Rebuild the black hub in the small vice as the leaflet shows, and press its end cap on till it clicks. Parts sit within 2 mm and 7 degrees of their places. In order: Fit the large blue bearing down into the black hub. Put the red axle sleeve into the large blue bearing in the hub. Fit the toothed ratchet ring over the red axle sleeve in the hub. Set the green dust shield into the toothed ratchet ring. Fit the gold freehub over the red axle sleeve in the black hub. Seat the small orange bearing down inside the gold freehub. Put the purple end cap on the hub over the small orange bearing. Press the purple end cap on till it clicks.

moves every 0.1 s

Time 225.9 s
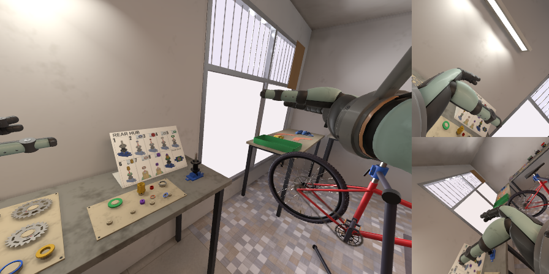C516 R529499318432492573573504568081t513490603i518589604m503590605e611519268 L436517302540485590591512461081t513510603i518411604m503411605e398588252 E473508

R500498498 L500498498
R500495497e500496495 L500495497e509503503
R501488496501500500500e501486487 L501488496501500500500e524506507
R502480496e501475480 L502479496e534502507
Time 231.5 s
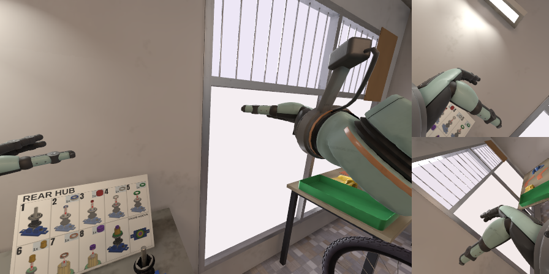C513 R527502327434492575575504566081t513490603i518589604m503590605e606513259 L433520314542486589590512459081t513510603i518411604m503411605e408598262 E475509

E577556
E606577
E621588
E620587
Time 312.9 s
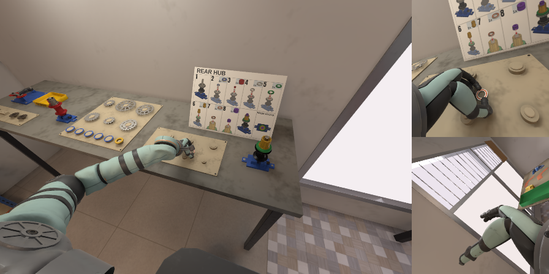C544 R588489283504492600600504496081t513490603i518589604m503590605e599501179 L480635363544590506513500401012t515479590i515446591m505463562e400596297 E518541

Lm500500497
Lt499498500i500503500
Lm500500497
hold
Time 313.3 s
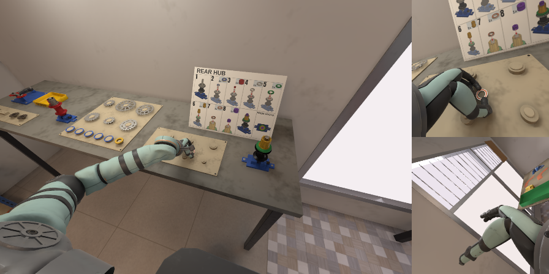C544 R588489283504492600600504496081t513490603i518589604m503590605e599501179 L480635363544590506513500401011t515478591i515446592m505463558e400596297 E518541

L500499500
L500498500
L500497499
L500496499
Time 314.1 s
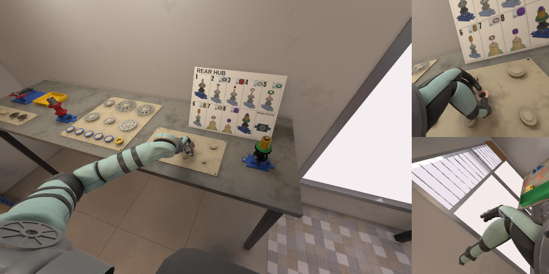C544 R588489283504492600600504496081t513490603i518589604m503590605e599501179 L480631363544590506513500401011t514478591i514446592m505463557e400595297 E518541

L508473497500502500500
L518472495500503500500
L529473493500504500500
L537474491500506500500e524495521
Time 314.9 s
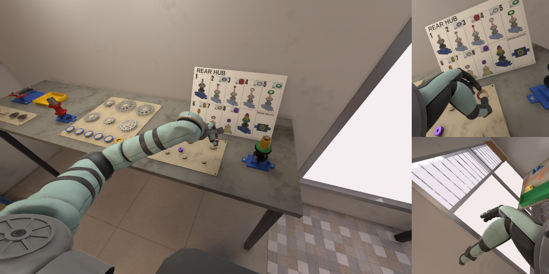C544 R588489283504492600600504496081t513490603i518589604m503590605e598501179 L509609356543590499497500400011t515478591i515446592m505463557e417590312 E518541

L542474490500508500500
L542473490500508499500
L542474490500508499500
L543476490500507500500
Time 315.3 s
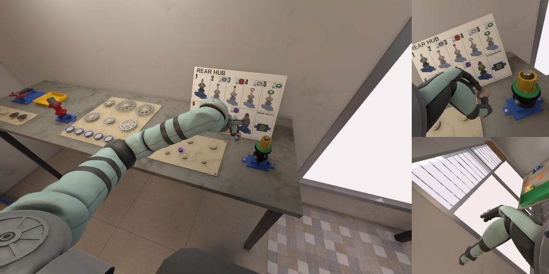C544 R588489283504492600600504496081t513490603i518589604m503590605e598501179 L528598352543590493485500401011t515478591i515446592m505463557e434585319 E518541

L542479490500506500500
L539486491500505499500
L535493492500504499500
L529499493
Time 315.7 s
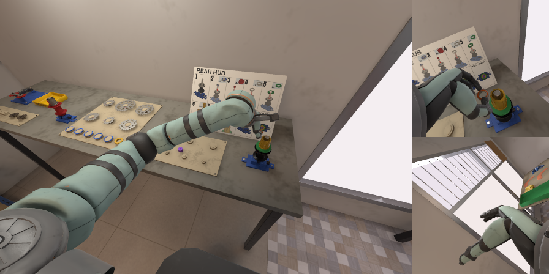C544 R588489283504492600600504496081t513490603i518589604m503590605e598501179 L545593349542590490478499402011t515478591i515446592m505463557e449581322 E518541

L522503494
L513504495
L506503497
L502502499
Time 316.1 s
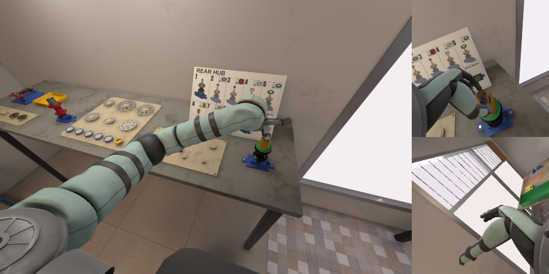C544 R588489283504492600600504496081t513490603i518589604m503590605e598501179 L550596347542590490478499402011t515478591i515446592m505463557e456581321 E518541

hold
hold
L498498499
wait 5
L498499499
L498500499
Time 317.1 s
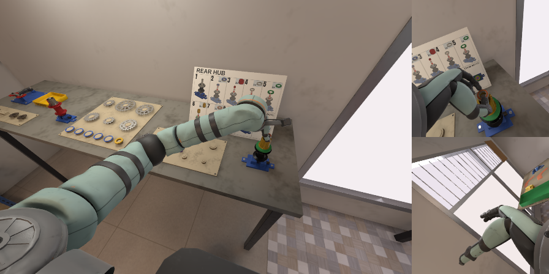C544 R588489283504492600600504496081t513490603i518589604m503590605e598501179 L550596347543590490478500402011t515478591i515446592m505463557e456581321 E518541

L498501499
L499502499
L499502499
L499501499
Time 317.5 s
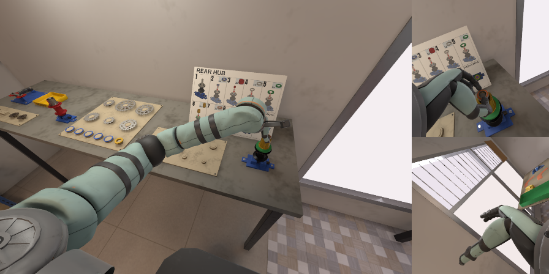C544 R588489283504492600600504496081t513490603i518589604m503590605e598501179 L550597347543590490478500402011t515478591i515446592m505463557e456582320 E518541

L499502500
hold
hold
L499501500
hold
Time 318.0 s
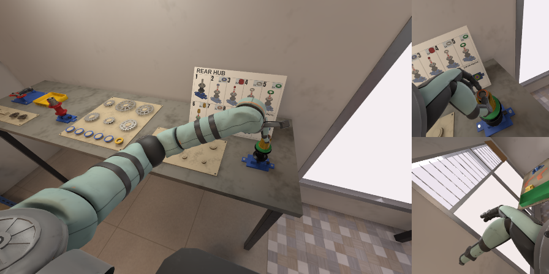C544 R588489283504492600600504496081t513490603i518589604m503590605e598501179 L550597348543590490478500402011t516478591i515446591m505463557e456582321 E518541

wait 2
L499500500t500499500i500501500
Lt501500500i500501500
L499499500t500501500i500499500
L499498500t500502500i500498500
L499496500t499503500i500497500
L499493499t499504500i500496500
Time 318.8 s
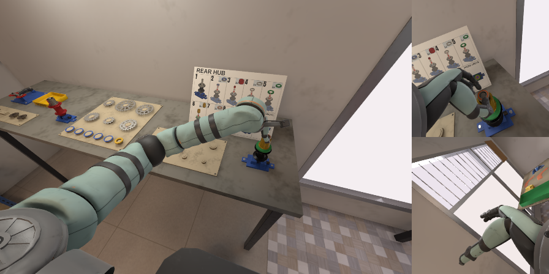C544 R588489283504492600600504496081t513490603i518589604m503590605e598501179 L550597348543590490478500402014t516480591i515444591m505463557e456582320 E518541

L498489498t498508500i499491500m500500502
L498487498501501501500t498507500i498490500m500500503
L498490498503502506500i498493500m500500504
L500493499504503511500
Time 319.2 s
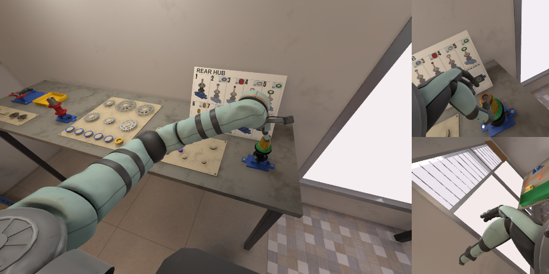C544 R588489283504492600600504496081t513490603i518589604m503590605e598501179 L550593347537593492476501403026t514488591i513434592m505463561e457579321 E518541

L501495499505504513500m500500502
L501496498505504514500
L500496498505503514500
L500495499506503514500
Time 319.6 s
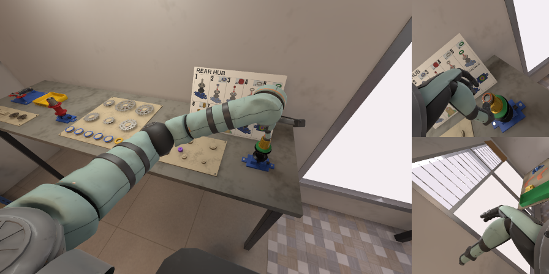C544 R588489283504492600600504496081t513490603i518589604m503590605e598501179 L550592347516599498470503405027t514488591i513434592m505463562e463572322 E518541

L500495498506504514500
L500496498505504513500
L500498499503502508500
hold
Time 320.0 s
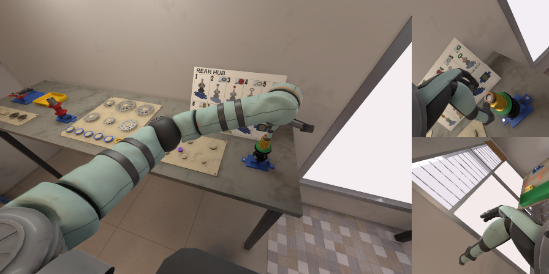C544 R588489283504492600600504496081t513490603i518589604m503590605e598501179 L550591347501600503466503406027t514488591i513434592m505463562e468568322 E518541

L498498499
hold
hold
Lt500502503i500497504m500500504
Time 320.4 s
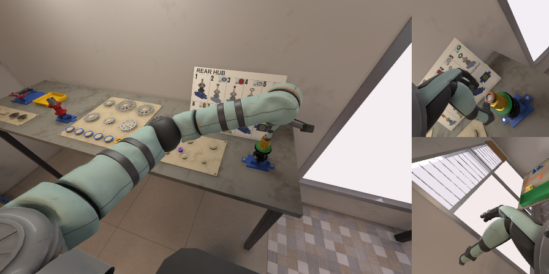C544 R588489283504492600600504496081t513490603i518589604m503590605e598501179 L550591347501600503466503406027t514488591i513434592m505463562e469567322 E518541

Lt501507510i501490511m499496519
Lt502515513i502482513m499479536
Lt500519509i504482507m500459536
Li504492502m501456524
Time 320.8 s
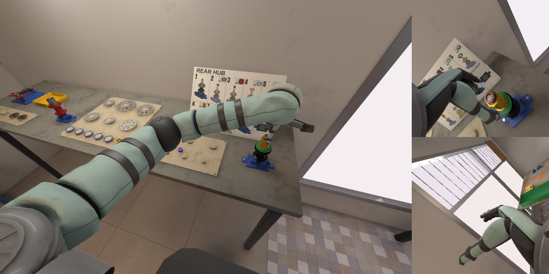C544 R588489283504492600600504496081t513490603i518589604m503590605e598501179 L550591347501600503466503406068t515505604i516412605m504437602e469567322 E518541

Lt498507500i503497499m501465508
Lt499504499i504497499
hold
Li502496499
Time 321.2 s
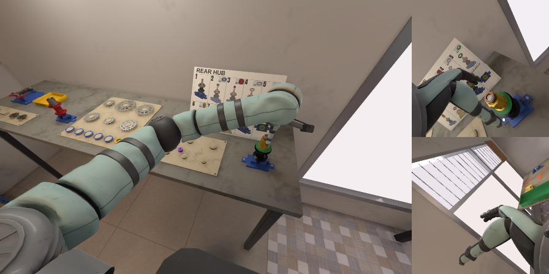C544 R588489283504492600600504496081t513490603i518589604m503590605e598501179 L550591347501600503466503406081t513510603i520413605m505411606e469567322 E518541

Lm500499500
hold
Lt500492502i500503501m500502500
L499500500t500486502i500510501m500508500
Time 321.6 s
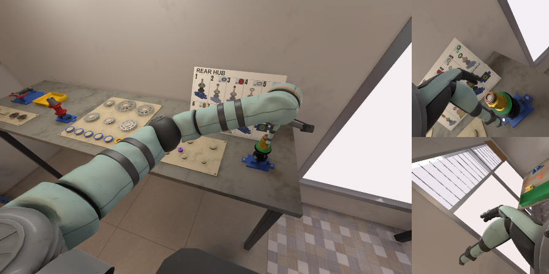C544 R588489283504492600600504496081t513490603i518589604m503590605e598501179 L550591347501600503466503406081t513507604i520413605m505412606e469567322 E518541

L499501500t500484501i500512501m500511500
L498501499t499488500i500510500m500511500
Lt499491500i500509500m500511500
Lt500489500i500510500m500512500
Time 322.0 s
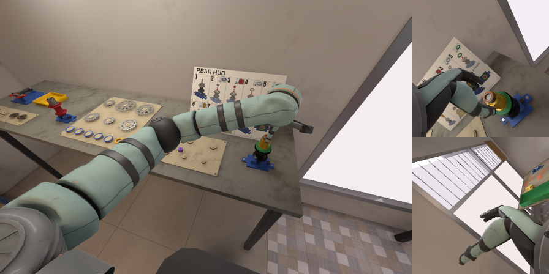C544 R588489283504492600600504496081t513490603i518589604m503590605e598501179 L550592347501600503466503406052t512492605i520427606m505426606e468568322 E518541

Lt500487500i500510500m500512500
Lt500488500i500510500m500512500
Lt500490500i500512500m500513500
Lt500490500i500513500m500513500
